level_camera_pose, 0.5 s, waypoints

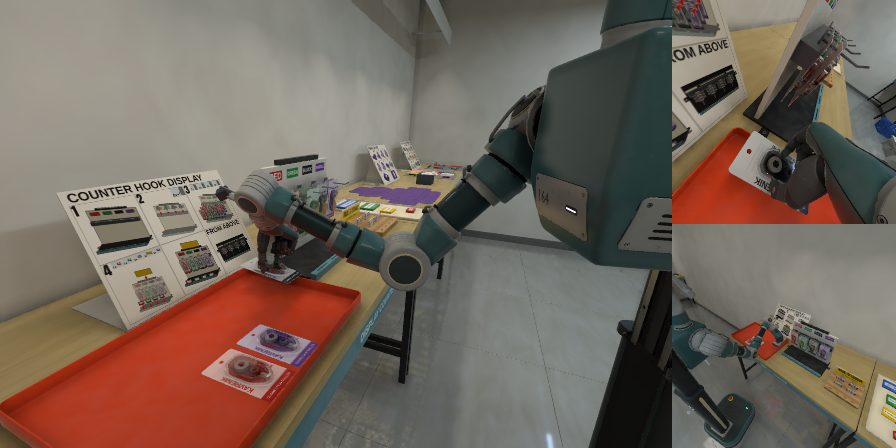R -155 327 754, -14 99 1, 39 5 92, 23, tips 15 21 124, 15 73 125, 6 44 65, -10 42 58, -22 41 53. Base. Camera 400, 1 28 96, 100 -2 0
R461582438486599501539505592023t500500500i500500500m500500500r500500500l500500500 B500500500

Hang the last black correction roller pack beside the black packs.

R488571448435576508539524589008t502520495i503480495m500500498r499501498l500501499
